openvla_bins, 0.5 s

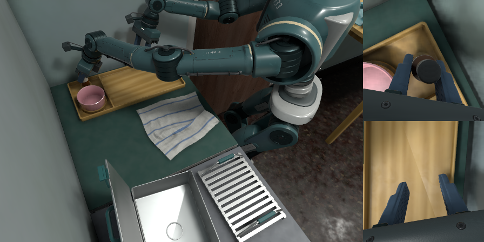R -171 -276 1063, -36 76 55, -68 -61 40, 44. L -389 -177 1029, -50 44 75, 20 -78 59, 30. Base. Camera 1617, 6 -59 -80

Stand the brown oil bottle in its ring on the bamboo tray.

128 128 128 128 128 128 101 128 133 136 128 128 128 2 128 128 128
